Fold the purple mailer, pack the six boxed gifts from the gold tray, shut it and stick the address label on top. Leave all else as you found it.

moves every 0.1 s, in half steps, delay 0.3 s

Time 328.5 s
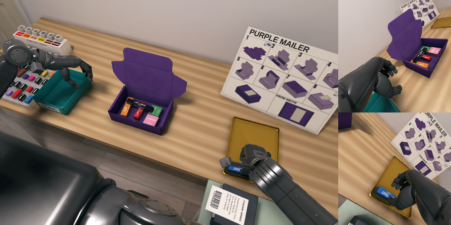C556 R567674311500600500530500595030t515525624i521569625m504569625r487569621l472571610e572581223 L422654386526596490425514436036t515479624i521428625m504428625r488427622l472425609e345645323

R498526502
R500514502
hold
R498498502
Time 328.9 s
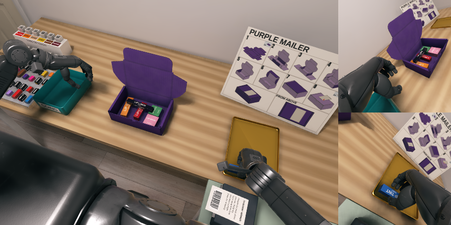C556 R567682311500600500530500595030t515525624i521569625m504569625r487569621l472571609e573587225 L422654386526596490425514436036t515479624i521428625m504428625r488427622l472425609e345645323

Rt500502500i500497500m500497500r500497500l500497500
Rt500508500i500495500m500495500r500495500l500494500
Rt500510500i500495500m500495500
Rt500504500i500495500m500495500r500495500l501494500
Rt500498500i500499500m500497500r500495500l501495500
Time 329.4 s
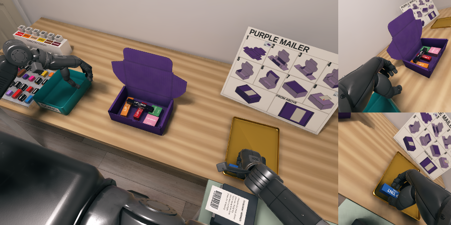C556 R567684311500600500531500595028t515525624i521568625m504568625r487568621l472570610e573589226 L422654386526596490425514436036t515479624i521428625m504428625r488427622l472425609e345645323

Rt500504498i499496499m500498499r500495500
Rt501513496i499494498m500498498
Rt501519494i499492497
R500494500t501517495i500491497m500498499r501498499
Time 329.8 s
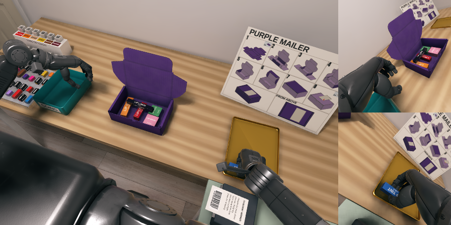C556 R567684311500600500530500595020t515528624i521564626m504563626r487562622l473562610e573589226 L422654386526596490425514436036t515479624i521428625m504428625r488427622l472425609e345645323

R500476502m500497499r501497499
R501454506t500514496i500490497m500496499
R501432504
R498424502
